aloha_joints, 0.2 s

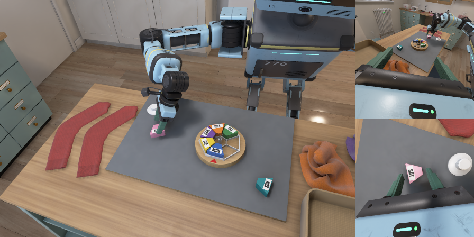R joints 134 74 -94 112 -110 100 101, 499 -482 863, 16 -39 -91, -92 -40 0, 59. L joints 71 55 6 137 -74 66 -8, 408 189 1072, 40 -88 -24, -91 -39 -12, 110. Torso joints 275. Base. Camera 1101 -201 1600, -64 -21 -74, -21 97 -9
[1.242, 0.965, 0.106, 2.397, -1.285, 1.143, -0.132, 1.00, 2.343, 1.296, -1.633, 1.948, -1.924, 1.739, 1.763, 0.54, 0.275, 0.000, 0.000, 0.000]

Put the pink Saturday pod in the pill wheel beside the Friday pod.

[1.237, 0.964, 0.108, 2.397, -1.286, 1.143, -0.134, 1.00, 2.349, 1.302, -1.695, 1.929, -1.944, 1.680, 1.758, 0.54, 0.276, 0.000, 0.000, 0.000]
